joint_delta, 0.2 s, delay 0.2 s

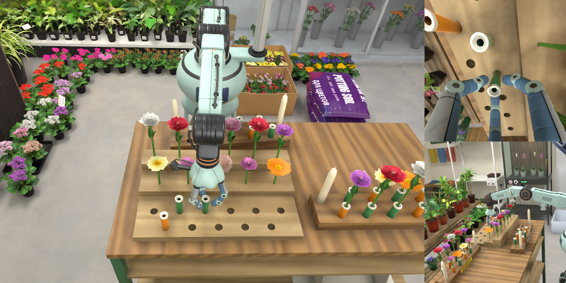R joints 3 65 35 0 69 -140, 717 -39 74, 10 -1 -100, -72 68 -8, 29, tips 0 -22 147, 20 12 147, -20 11 146. Torso joints 305. Base. Camera 1262 -60 820, -73 4 -69, 3 100 3

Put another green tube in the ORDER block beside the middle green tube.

R500502497500499500492t500506500i495497500m504497500 B500500500
